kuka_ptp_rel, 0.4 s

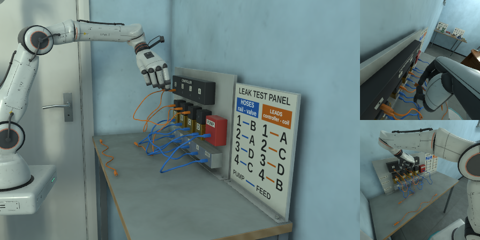R joints -32 15 74 -74 105 82, 648 189 276, 30 8 -95, 26 -97 0, 0, tips 25 53 154, 26 76 157, 9 64 89, -14 60 80, -31 59 72. Torso joints 403. Base. Camera 544 -1131 436, 12 97 -21, 99 -12 2

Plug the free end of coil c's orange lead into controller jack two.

PTP_REL {A1 1.19, A2 5.18, A3 -5.33, A4 0.42, A5 -0.70, A6 -0.43}
